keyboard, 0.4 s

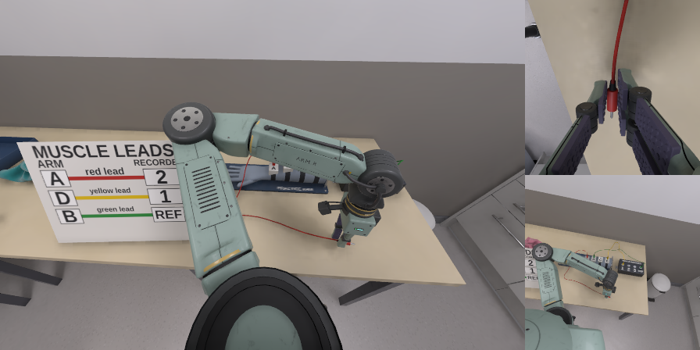R 222 480 204, 4 100 -8, 20 7 98, 11. Base. Camera 531, 0 73 68, 100 0 0

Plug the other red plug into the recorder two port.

> d7 r86 w17 i6 e13 l1 x11
